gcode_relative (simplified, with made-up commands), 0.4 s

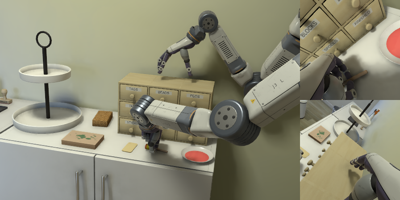R 527 -244 248, 0 0 -100, 100 0 0, 96, tips 15 -12 123, 21 106 124, 4 106 125, -13 107 122, -28 104 102. L 554 -56 -2, 1 0 -100, 2 100 0, 0, tips 18 -36 105, 19 -53 108, 6 -44 64, -10 -41 57, -21 -40 52. Camera 344 998 562, 20 -92 -33, -97 -23 4

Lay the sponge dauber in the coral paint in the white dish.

T2 G91 G1 X-15.3 Y1.1 Z28.1 A0.2 B0.4 C2.8 S0.1
T2 M100 (middle) 0.0 -1.0 -0.7
T2 M100 (ring) -0.9 -0.9 -1.9
T2 M100 (little) -0.4 -0.9 -0.9
